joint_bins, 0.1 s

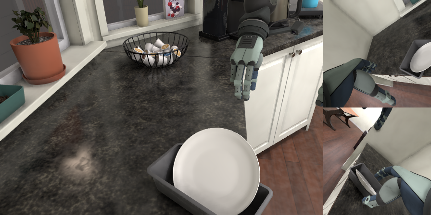R joints 169 -9 -54 123 -70 -21 -26, 412 -267 220, 11 16 -98, 90 41 17, 58, tips 13 3 105, 20 74 105, 5 74 105, -8 34 55. L joints 158 -13 64 62 76 -42 -17, 464 -66 328, 0 0 -100, -100 0 0, 81, tips 13 10 103, 18 -89 104, 3 -89 105, -11 -90 102. Torso joints 689. Camera 824 64 509, -42 -73 -54, -84 53 -6

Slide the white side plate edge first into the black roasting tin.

129 127 126 128 126 126 129 181 128 128 128 128 128 128 128 128 128 128 128 128 128 128 128 128 128 128 128 255 128 128 128 128 128 128 128 128 128 128 128 128 128
